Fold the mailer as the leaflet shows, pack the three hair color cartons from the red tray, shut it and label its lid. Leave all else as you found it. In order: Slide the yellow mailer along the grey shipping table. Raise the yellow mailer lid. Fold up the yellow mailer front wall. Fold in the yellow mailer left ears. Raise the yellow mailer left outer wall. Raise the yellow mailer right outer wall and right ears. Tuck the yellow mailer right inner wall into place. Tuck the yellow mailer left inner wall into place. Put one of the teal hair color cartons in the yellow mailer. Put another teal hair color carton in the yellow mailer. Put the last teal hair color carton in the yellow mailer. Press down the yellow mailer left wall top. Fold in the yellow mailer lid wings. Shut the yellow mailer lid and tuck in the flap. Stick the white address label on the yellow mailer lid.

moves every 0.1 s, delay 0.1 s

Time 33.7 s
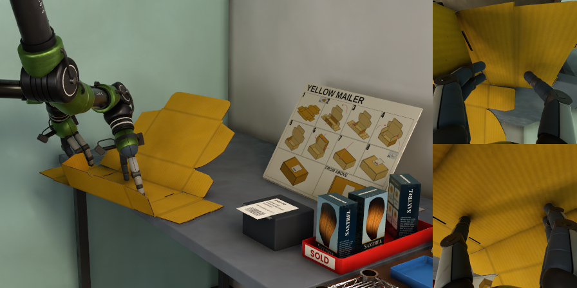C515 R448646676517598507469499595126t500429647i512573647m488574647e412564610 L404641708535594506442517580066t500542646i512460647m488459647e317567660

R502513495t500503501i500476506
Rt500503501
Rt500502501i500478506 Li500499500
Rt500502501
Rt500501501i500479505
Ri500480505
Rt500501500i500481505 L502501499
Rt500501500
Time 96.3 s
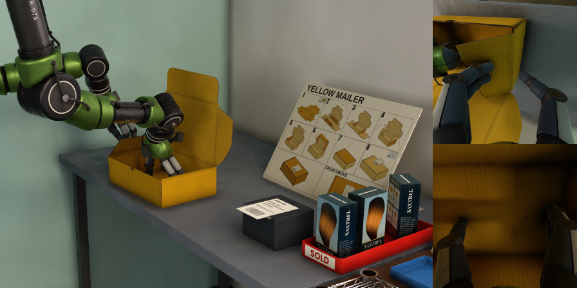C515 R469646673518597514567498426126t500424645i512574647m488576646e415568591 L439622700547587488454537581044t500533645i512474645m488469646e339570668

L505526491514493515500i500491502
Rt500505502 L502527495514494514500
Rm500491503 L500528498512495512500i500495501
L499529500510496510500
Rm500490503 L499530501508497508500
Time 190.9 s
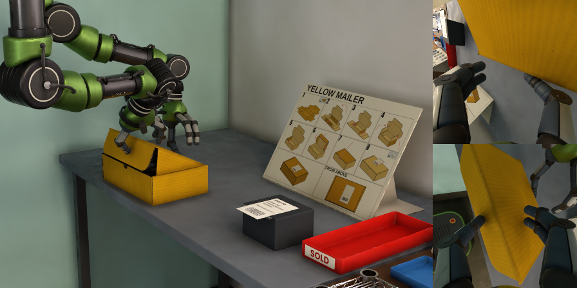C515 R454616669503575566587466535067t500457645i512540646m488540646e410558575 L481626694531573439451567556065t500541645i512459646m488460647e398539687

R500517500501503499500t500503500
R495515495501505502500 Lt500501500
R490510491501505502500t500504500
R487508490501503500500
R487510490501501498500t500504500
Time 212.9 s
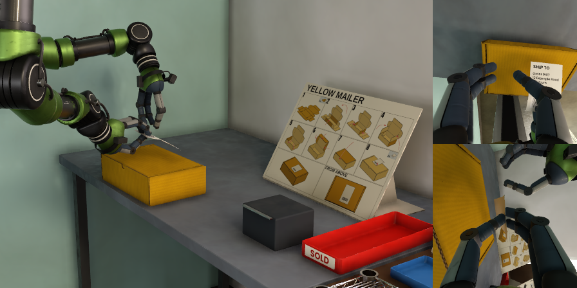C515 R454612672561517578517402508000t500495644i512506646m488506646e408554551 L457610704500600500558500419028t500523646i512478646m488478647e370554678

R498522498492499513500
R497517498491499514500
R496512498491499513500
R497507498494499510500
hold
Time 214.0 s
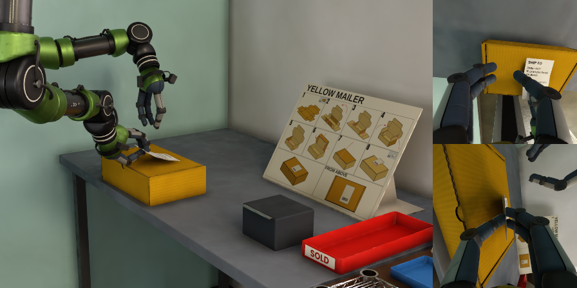C515 R453621671553539575537410521000t500495644i512506646m488506646e406555555 L458610703500600500558500419028t500523646i512478646m488478647e370554678

R499499499 L528528450
L523529457
L517530468
L509528482
Rt500516492i500483491m500482491 L504525492
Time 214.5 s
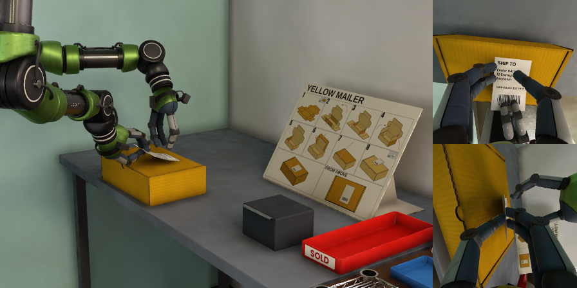C515 R453621671553539575537410521000t500495644i512506646m488506646e406555555 L468622685499600500558501419028t500523646i512478646m488478647e376553675

L500517497
hold
L498506500
hold
Lt500502501i500500501
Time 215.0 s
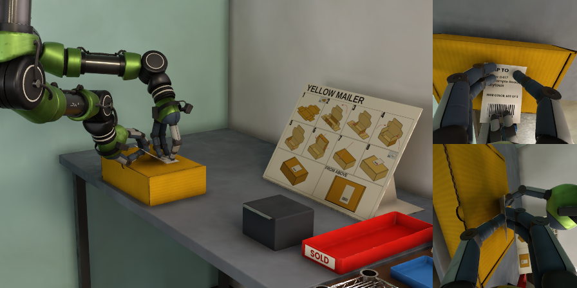C515 R453621671553539575537410521000t500494644i512506646m488505646e406555555 L469627683500600500558500419028t500522645i512478646m488478646e378552675

hold
Lm500500501
hold
Rt500509496i500491496m500491496 Lt500503501
Rt500501500i500499500m500499500
Rt500498500i500502500m500501500 Li500499501
Rt500497500i500503500m500503500
Rt500496499i500504499m500504499 Lt500503501
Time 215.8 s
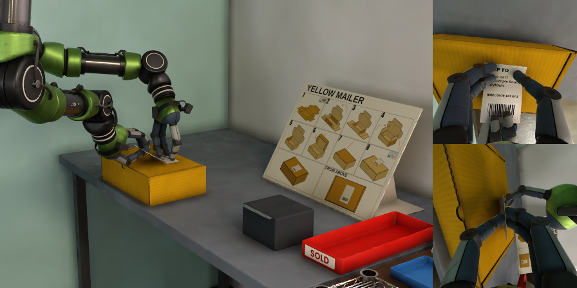C515 R453621671553539575537410521000t500492645i512508646m488507647e406555555 L469627683500600500558500419028t500523645i512478646m488478646e378552675

Rt500492500i500508500m500509500 Lt500504501m500499501
Rt500482500i500515500m500516500
Rt500480501i500513501
Rt500482500
Rt500488500
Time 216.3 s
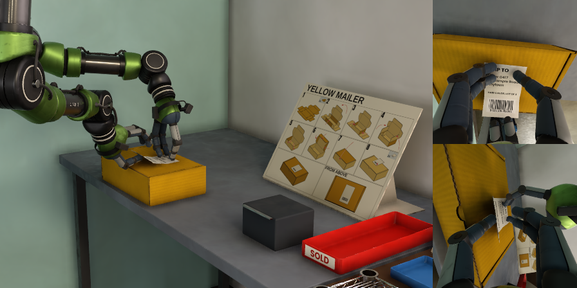C515 R453621671553539575537410521030t500474645i512521646m488521647e406555555 L469627683500600500558500419028t500523645i512478646m488478647e378552675

Rt500494500 Li500499501
Rt500498500 Lt500505501
R500499500t500500501
R500498500t500501501 Li500498501
R500497500t500502501
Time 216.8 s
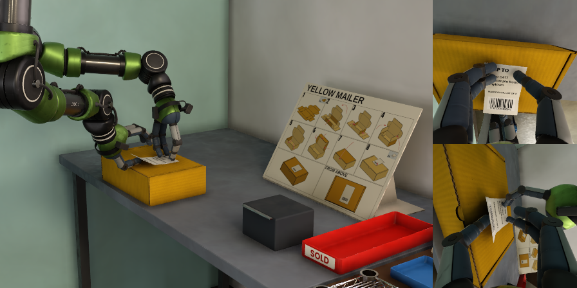C515 R453621671553539575537410521039t500468645i512523647m488524647e406555555 L469627683500600500558500419028t500523645i512478646m488478647e378552675

R500496501t500504500 Lt500504502
R500496500t500504500 Lm500498501
R499496500t500505500
R499496500t500505500
Rt500506499
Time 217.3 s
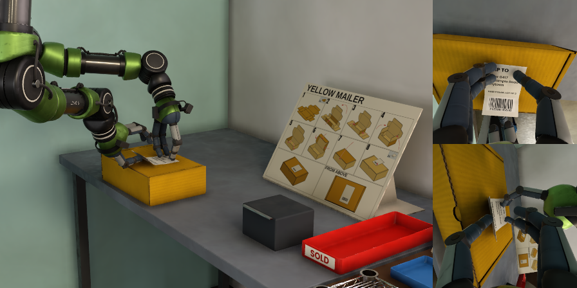C515 R453620671554539575537410521036t500470646i512523647m488524647e406555555 L469627683500600500558500419028t500523646i512478647m488478647e378552675

Rt500506499
Rt500507498 Lt500505502
hold
Rt500507498 Lt500506501i500497501
R498498499
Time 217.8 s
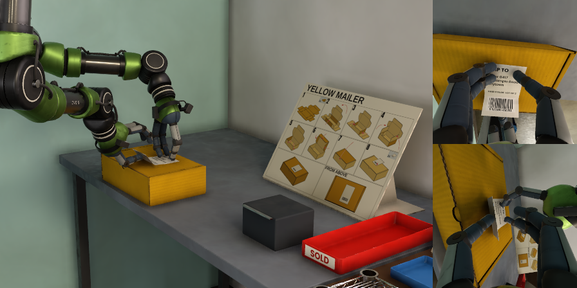C515 R453619671554539575537410521034t500473646i512523647m488524647e406555555 L469627683500600500558500419028t500523646i512478647m488478647e378552675

R497498497t500507498
R496498495
R495498493
R493498490t500507498
R491498487
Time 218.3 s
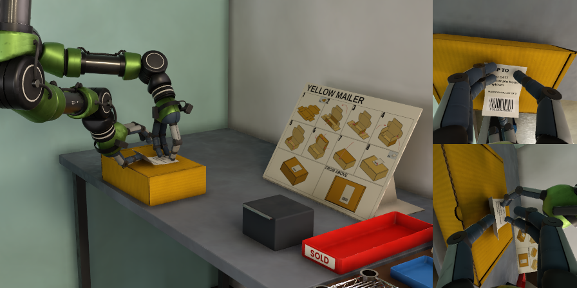C515 R452619671554539575537410521034t500473646i512523647m488524647e406555554 L469627683500600500558500419028t500524645i512478646m488478647e378552675

R489498485
R491498488t500508497
Rt500508497 Li500498501m500497501
Lt500503502
R496498497t500506498 Lt500502502
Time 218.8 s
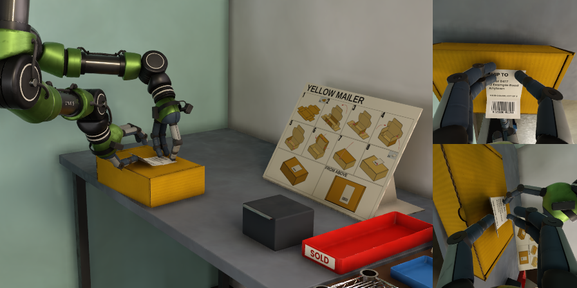C515 R450619667554539575537409521033t500474646i512523647m488524647e406554550 L469627683500600500558500419031t500526645i512477647m488478647e378553675

Rt500502499 Li500499501
Rt500496501 Lt500501501
hold
Rt500497501
R501501501 Lt500501500
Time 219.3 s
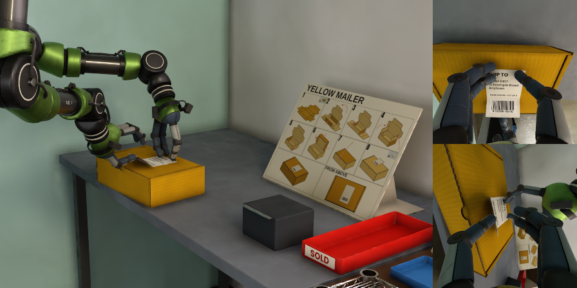C515 R449619666553539575537410521031t500476645i512523647m488524647e406554549 L469627683501600500558499419031t500525646i512477647m488477647e378552675

R501501501 Lt500500501i500500499
Lt500499500i500500499
hold
Li500501500
hold
Lt500499500
L497507501
L497509501t500498500
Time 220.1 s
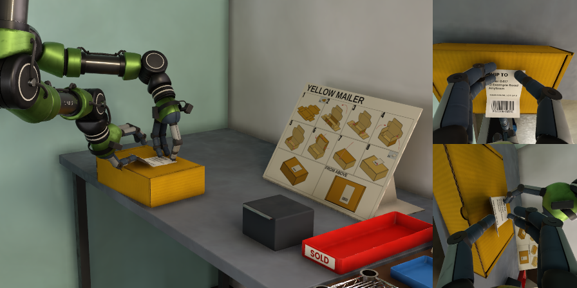C515 R449619666553539575537410521032t500475645i512523647m488524647e406554549 L469627683501600500558499419031t500525646i512478647m488477647e378552675

R499500500
R497501498
R496501497 L497509502t500498500m500499501
R495501496
R495501496 Lt500497500m500500501
R494501495
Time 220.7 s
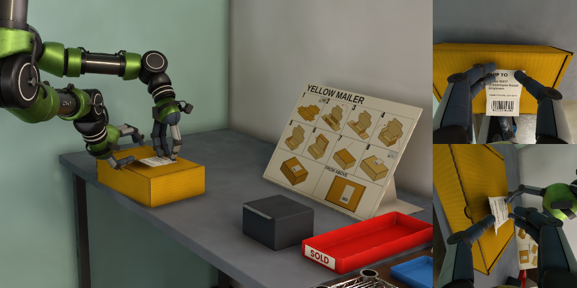C515 R448619665553539575537410521032t500475645i512523647m488524647e406553548 L469627683501600500558499419030t500525646i512478647m488477646e378552675

R493501495
R493501495
R494501496 Lt500496500
hold
Lm500501501
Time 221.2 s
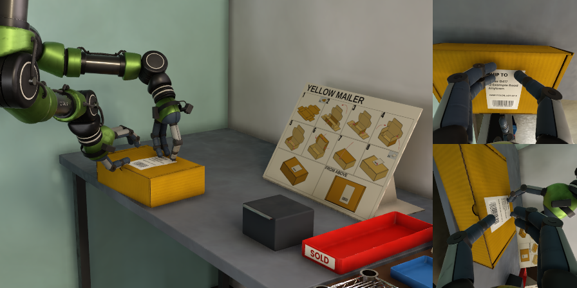C515 R445620663553539575537410521032t500475645i512523647m488524647e407553546 L469627683501600500558499419030t500525646i512478647m488477646e378552675

hold
Lt500496500
hold
R501499499 L497508502
R504493490 L497503502t500495500m500502501
R510486478 L496496501t500495499
R517479464 L492493496501496500500
R524474455 L487491489500493500500t500498499
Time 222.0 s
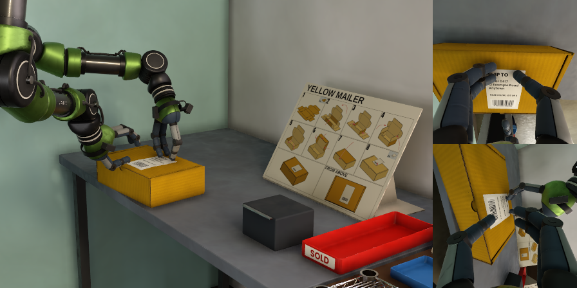C515 R447618660553539575537410521032t500475645i512523647m488524647e405551543 L469627683500600500558500419026t500522646i512478647m488478647e378553675

R526472450 L481492482t500502500m500500499
R525474452500500499500 L477496480t500504500m500499499
R517481466 L480504484
L486512490500499500500
L493513495
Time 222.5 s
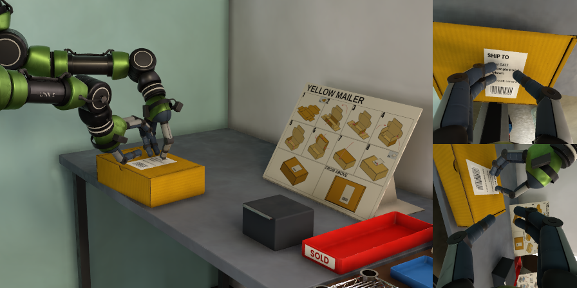C515 R456608642553540575538410521032t500475645i512523647m488524647e382544539 L462625677500600500563500423028t500523645i512478647m488478647e368556671

hold
L497498497
L493492495
L488490491t500497500i500503500m500503500
L485493488t500495499i500504499m500504499
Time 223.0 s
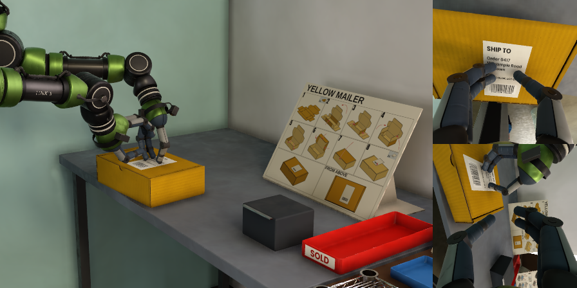C515 R457607641553540575537410521032t500475645i512523647m488524647e380544540 L460626676500600500564500423029t500523645i512478646m488477646e366556670

L486502489t500500501i500499500m500500501
L490510492i500498500m500498500
L495512496t500503501
Lm500499500
L496498498
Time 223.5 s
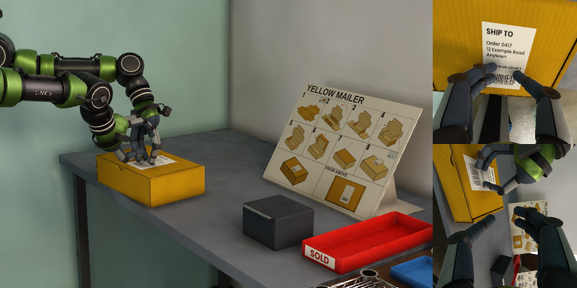C515 R457607640553539575537410521032t500475645i512523647m488524647e380544540 L456627672500600500564500423027t500522645i512478646m488478646e361557669

R500500500 L493491496t500502500
L489490492
L487493490t500501500
L488503490
L491510493
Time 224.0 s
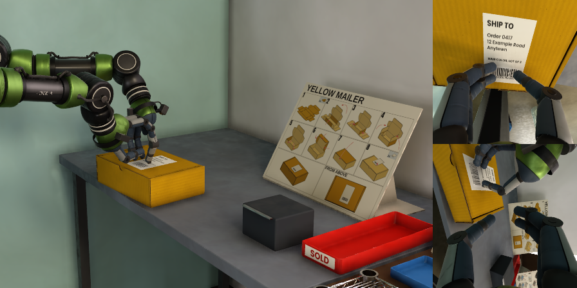C515 R458607641553540575537410521032t500475645i512523647m488524647e380544540 L454625670500600500564500423029t500524645i512478646m488477647e358558668

L495512496
L498509498
hold
L498506500
Li500500501
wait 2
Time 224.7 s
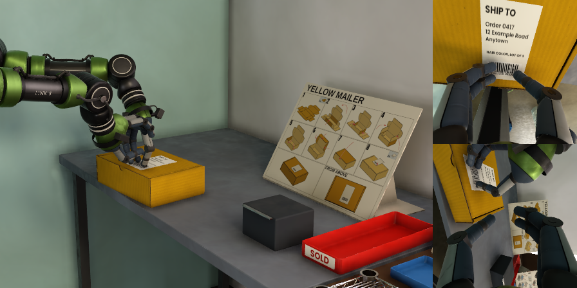C515 R457607640553539575537410521032t500475645i512523647m488524647e380544540 L451627668501600500564500423029t500523645i512478646m488477646e356558667

Lt500500501
Lm500501501
R500499500 Li500500501
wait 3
R506496500t500496500i500505500m500504500 L498493500t500505500i500496500m500497500
R512492500t500487500i500513500m500513500 L496480501t500515500i500486500m500487500
R518488501t500484500i500517500m500516500 L485467508t500524500i500478500m500479500
R518487501i500513500 L472460516t500515500i500484500m500484500
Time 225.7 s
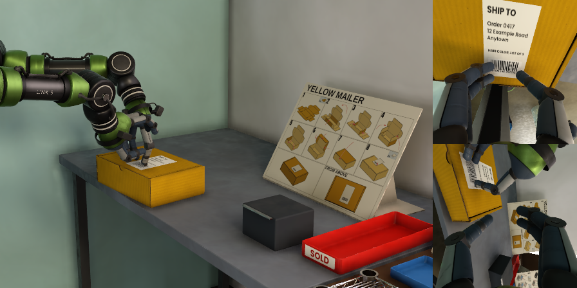C515 R460606640553539575537410521046t500468645i512530647m488531647e379544542 L451624668500600500564500423044t500532646i512471647m488471647e355558667

R518487501 L457460523t500506500i500492500m500492500
R518487500 L450462527
R518488500 L447464529
R519488500 L447465530
R519488501 L449467529
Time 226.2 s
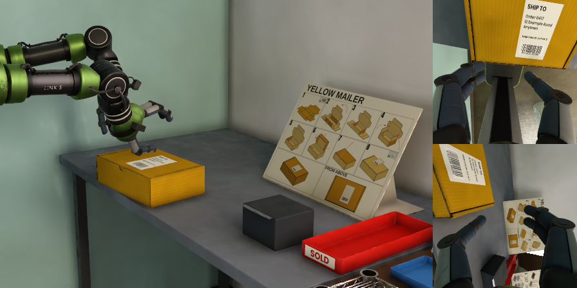C515 R467601641553539575537410521065t500459645i512540647m488540647e377547550 L433608678501600500564499423066t500542646i512459647m488460647e342559664

R518488501 L453470526
R513491500 L467479518
hold
hold
L498499500
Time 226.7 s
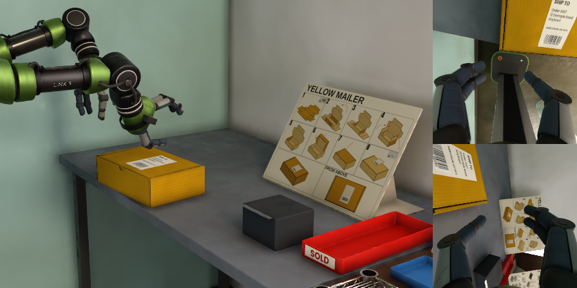C515 R473597641553539575537410521065t500459645i512540647m488540647e379549555 L419599687501600500564499423066t500542646i512459647m488460647e333558659

R500500500
hold
hold
hold
hold
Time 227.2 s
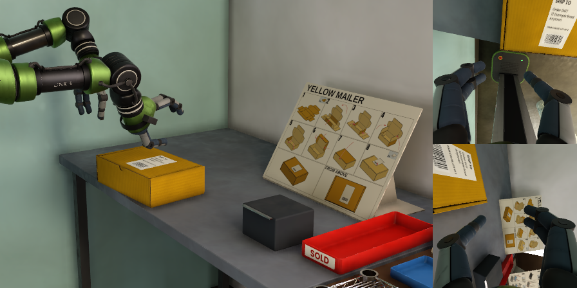C515 R473597641553539575537410521065t500459645i512540647m488540647e379549555 L419598687500600500564500423066t500542646i512459647m488460647e333558659

hold
hold
